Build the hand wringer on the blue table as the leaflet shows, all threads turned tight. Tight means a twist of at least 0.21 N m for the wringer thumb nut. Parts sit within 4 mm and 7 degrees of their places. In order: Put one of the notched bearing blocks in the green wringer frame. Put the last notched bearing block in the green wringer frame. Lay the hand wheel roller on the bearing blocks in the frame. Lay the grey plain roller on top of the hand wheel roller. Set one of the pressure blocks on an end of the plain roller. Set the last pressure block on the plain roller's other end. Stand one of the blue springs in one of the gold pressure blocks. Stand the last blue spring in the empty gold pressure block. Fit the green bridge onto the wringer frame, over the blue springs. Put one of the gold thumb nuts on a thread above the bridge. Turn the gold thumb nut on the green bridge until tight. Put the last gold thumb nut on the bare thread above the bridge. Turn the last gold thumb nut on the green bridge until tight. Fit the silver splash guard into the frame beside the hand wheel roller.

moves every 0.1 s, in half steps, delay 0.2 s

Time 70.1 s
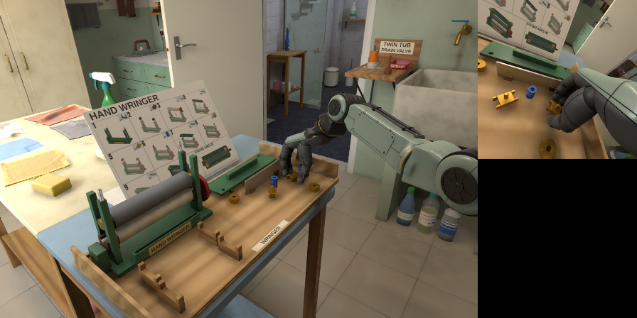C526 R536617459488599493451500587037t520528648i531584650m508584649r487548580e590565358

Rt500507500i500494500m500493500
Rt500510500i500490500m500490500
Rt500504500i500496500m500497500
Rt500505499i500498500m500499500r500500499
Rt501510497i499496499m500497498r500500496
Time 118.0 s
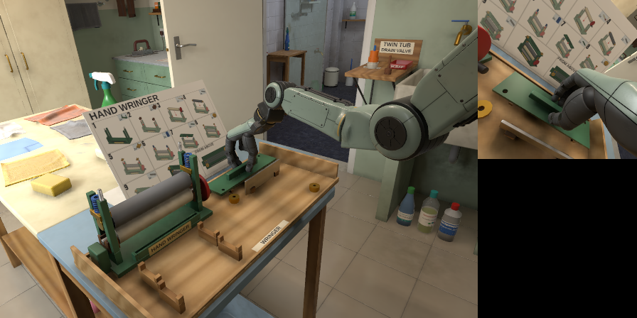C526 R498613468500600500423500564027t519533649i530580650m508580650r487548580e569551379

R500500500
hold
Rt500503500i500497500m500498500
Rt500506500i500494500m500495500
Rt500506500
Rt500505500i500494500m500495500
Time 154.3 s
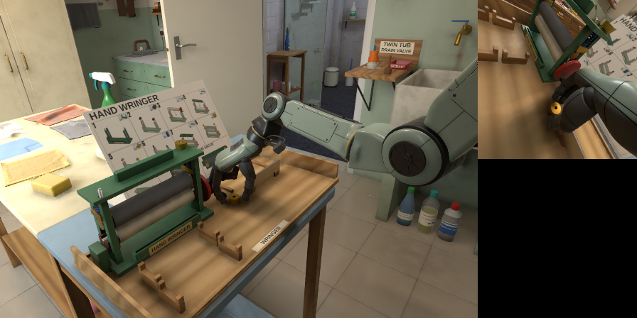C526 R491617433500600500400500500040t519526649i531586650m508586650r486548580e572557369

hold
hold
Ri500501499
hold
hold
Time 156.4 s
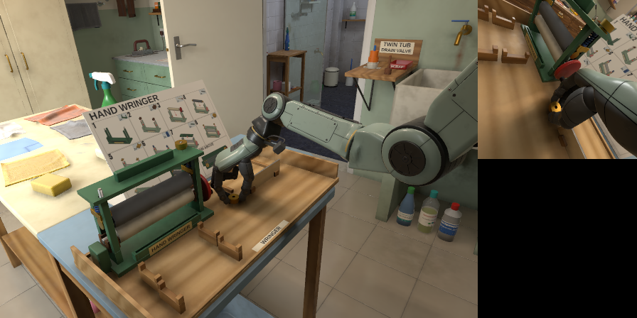C526 R491617434500600500400500500020t520536649i531577650m508575650r486548577e571557369

R500480500r500500497
R500454500500498500500r500500497
R499424498r500501497
R496398498500498500500r500501497
R494382494
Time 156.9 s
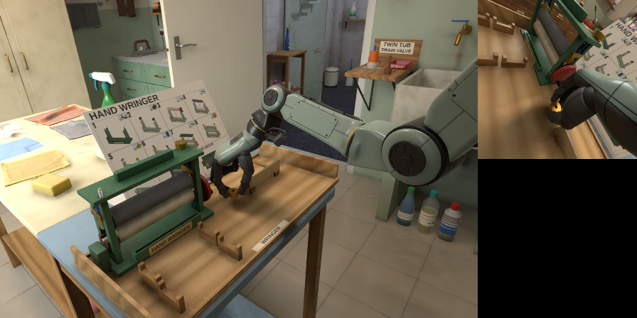C526 R491608433500600500400500500020t520537648i531577650m508575650r486549572e571557369

R488376489500496500500m500493497r500501497
R479376483
R469380470497496499500
R457386459497496499500r500502499
R441404445499496498500
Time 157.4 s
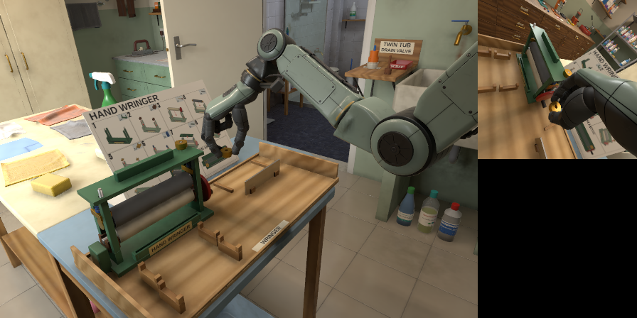C526 R486575429499600501400499497020t520536648i531577650m508575650r486550568e565552373

R427428431499496498500
R416452418499496498500
R411470415500494500500
R409484411
R409498411498494501500
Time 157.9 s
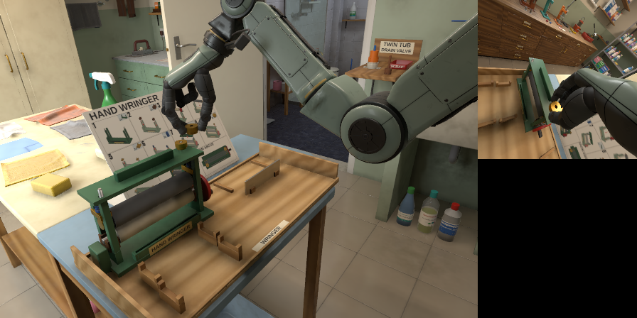C526 R466557410501600500400501492020t520536648i531577650m508575650r486552568e551546370

R410512413498494501500
R411522415499494503500
R416528418499494503500
R423528426501494502500
R440526441501494502500
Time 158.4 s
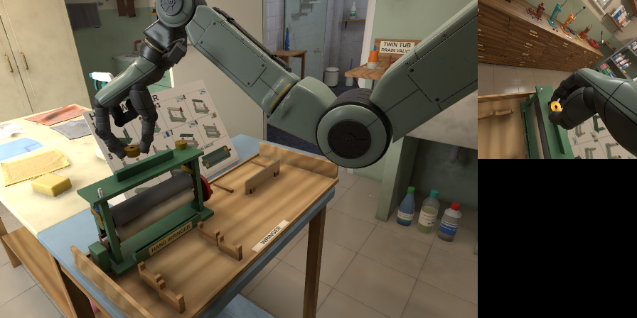C526 R441561386501600500401501487020t520537648i531577650m508575650r486552568e538542360

R462524463
R482518483
R495516496499500503500
R501512502
R501508502
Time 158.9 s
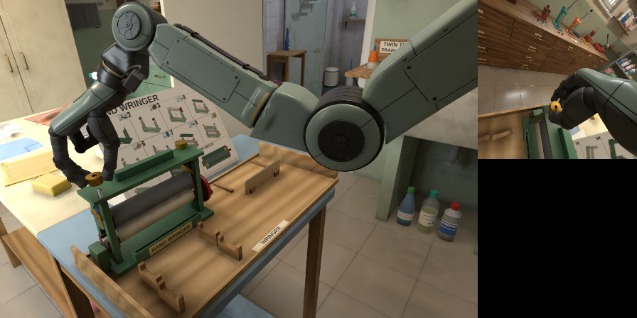C526 R432567376501600500401501484020t520537648i531577650m508575650r486552568e535541355

hold
hold
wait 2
R500500500t500515496i498491497
hold
hold
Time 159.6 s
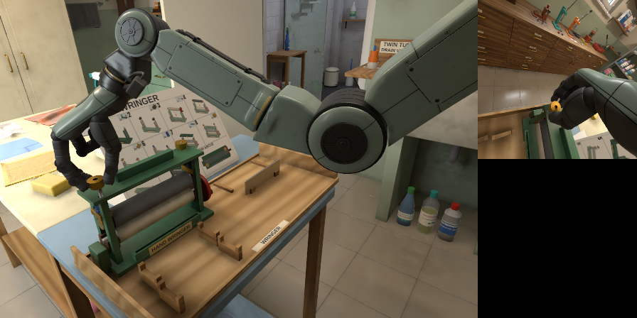C526 R432568376500600500401500484020t520536648i531576650m508575650r486552568e535541355

hold
R503502501497500499500
R506508501
R504512502497500499500
R501514502
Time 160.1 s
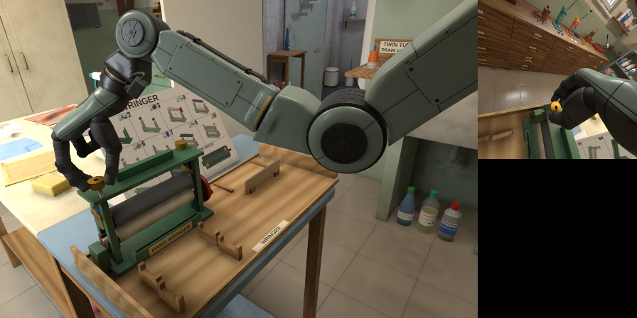C526 R432569376500600499401500484020t519536649i531576650m508574650r486552568e536542356

R500514500
R502514499
hold
hold
hold
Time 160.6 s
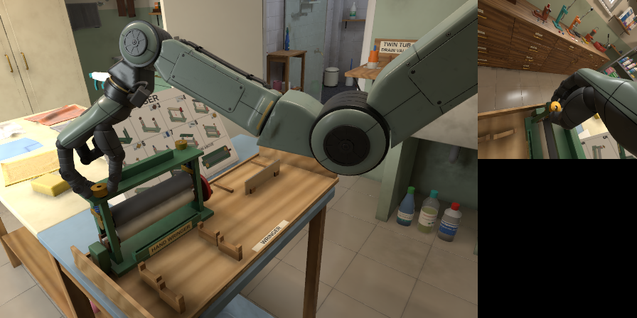C526 R432572376500600498401500484020t519536649i531576650m508574650r486552568e536542356

R500500500t501512497i499494498m500495498
Rt500504499i500498499m500498499
Rt500499500i500501500m500501500
hold
Rt500499500i500501500m500501500
Rm500501500
Rt500497500i500503500m500503500
Rt500493500i500506500m500508500r500498503
Ri500507500r500497507
Ri500504500r500497508
Rr500499507
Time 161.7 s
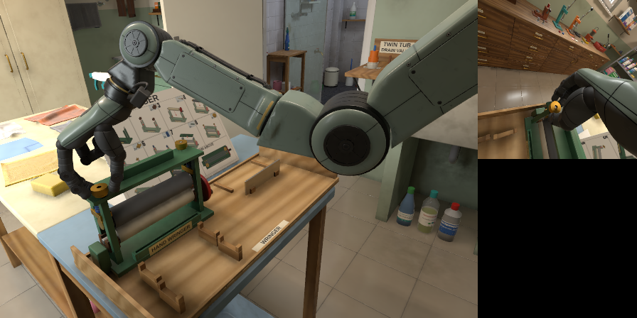C526 R432572376500600498401500484033t519530649i531582650m508581650r486551569e536542356

Rt501500500r500500505
R498500497500498500500r500500503
R483502473503492501500r500500502
R465504454504486502500
R451502465503488501500
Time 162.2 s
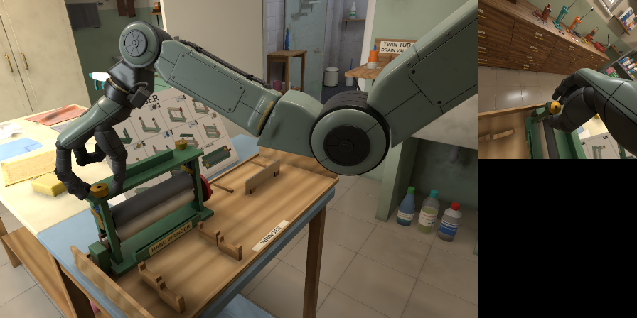C526 R432572376500600498401500483038t519527649i531585650m508584650r486549579e535542355

R443498494
R455498529t498506499
R480500554t495505499
R515500557t492501499
R545502544t492496500
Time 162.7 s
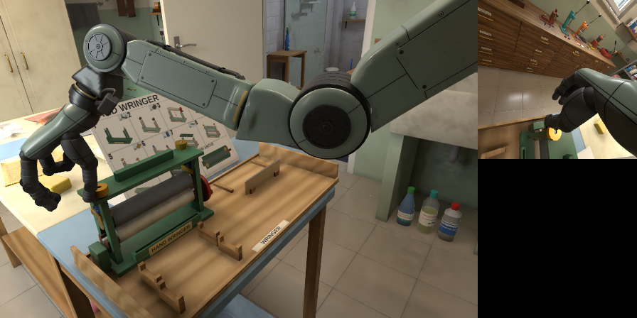C526 R420573372501600500403501476034t525531648i531585650m508584650r486549579e526532356

R557504511t495492501
R549502473t499491502
R518500450t501494501
R487502447t503497501
R459502467t505501500
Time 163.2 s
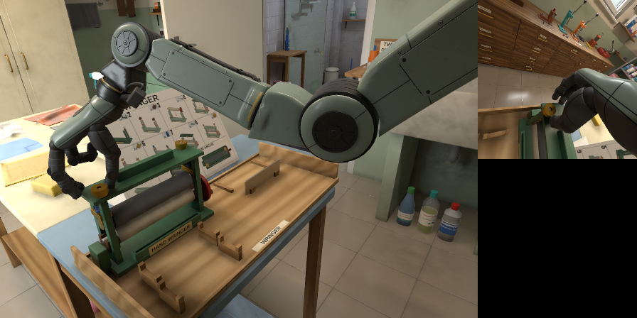C526 R430573376499600500403499477039t514526648i531585650m508584650r486549579e534540355

R446500494t505507500
R455500529t501511499
R477500553t496511499
R512500559t490509499
R543502548t489500500
